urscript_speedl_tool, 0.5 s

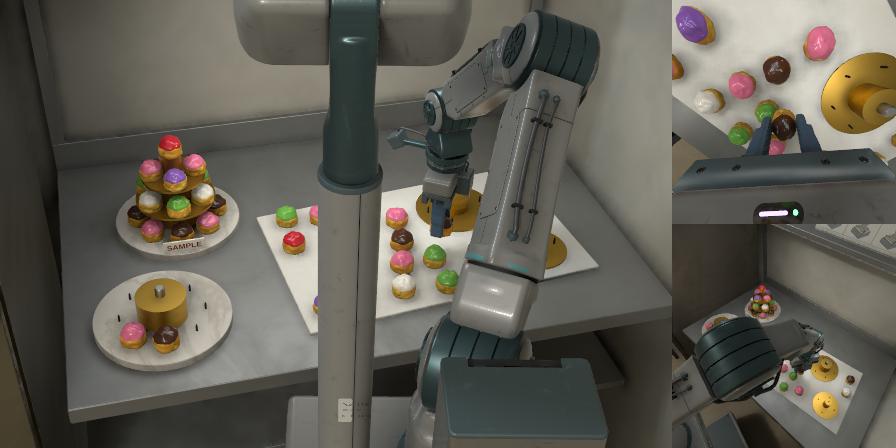R 187 996 1308, 0 100 0, 34 0 94, 32. Camera 1068, 1 61 79, 100 -1 0

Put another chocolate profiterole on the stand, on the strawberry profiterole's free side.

speedl(in_tool([0.173, -0.145, -0.017, -0.01, 0.00, -0.03]), a=5)
rq_move(189)
